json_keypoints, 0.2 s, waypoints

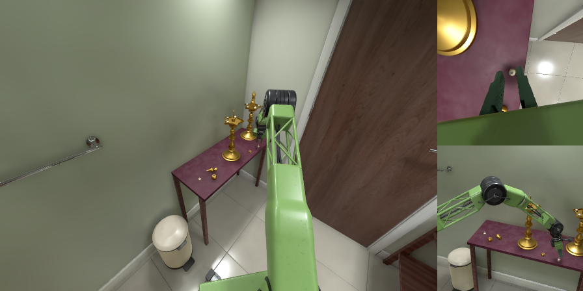R 1068 -334 751, 25 -15 -96, -52 -85 0, 24. Base. Head -9 35. Camera 27 182 1504, 81 -12 -58, -15 -99 0
{"arm": {"points": [1037.7, -315.3, 865.7, 1079.4, -315.0, 751.1, 1056.6, -352.4, 751.1]}, "base": [0.0, 0.0, 0.000], "head": [-0.150, 0.619]}

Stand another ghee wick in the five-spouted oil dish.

{"arm": {"points": [1037.6, -315.3, 863.7, 1079.4, -315.0, 749.1, 1056.6, -352.4, 749.1]}, "head": [-0.148, 0.620]}
